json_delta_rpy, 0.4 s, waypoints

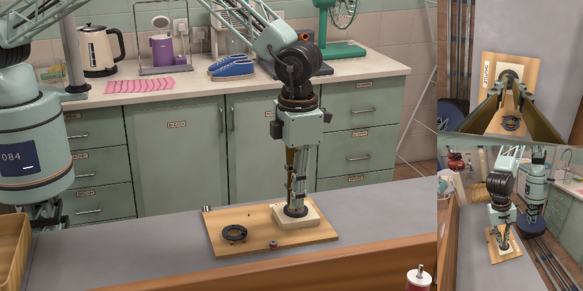R 671 752 81, 1 0 -100, 100 0 1, 15. Base. Camera 1634 392 707, -89 16 -43, 20 98 -4

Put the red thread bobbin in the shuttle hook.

{"arm": {"position": {"x": 62.2, "y": -58.9, "z": -0.1}, "rotation": {"roll": 0.2, "pitch": 0.2, "yaw": 5.1}, "grip": 0.19}, "base": {"forward": -0.1, "left": 0.1, "turn_left": 0.0}}
